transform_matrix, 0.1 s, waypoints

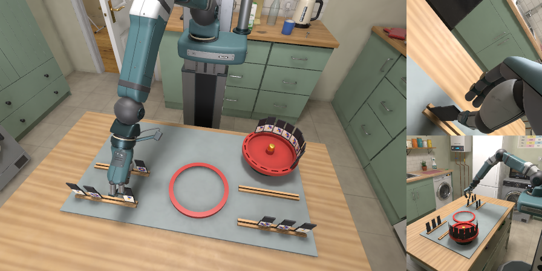R 729 -132 927, 0 -16 -99, 100 1 0, 18, tips 15 30 125, 21 63 125, 4 63 125. Base. Camera 1002 129 1479, -69 -7 -72, -15 99 5
matrix: -0.005 1.000 0.000 0.729 0.987 0.005 -0.160 -0.132 -0.160 -0.001 -0.987 0.927; gripper: 0.018; thumb: 0.015 0.030 0.125; index: 0.021 0.063 0.125; middle: 0.004 0.063 0.125
base: 0.000 0.000 0.000

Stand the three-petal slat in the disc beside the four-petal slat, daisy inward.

matrix: -0.005 1.000 0.000 0.728 0.988 0.005 -0.156 -0.132 -0.156 0.000 -0.988 0.910; gripper: 0.016; thumb: 0.015 0.033 0.125; index: 0.021 0.061 0.125; middle: 0.004 0.061 0.125
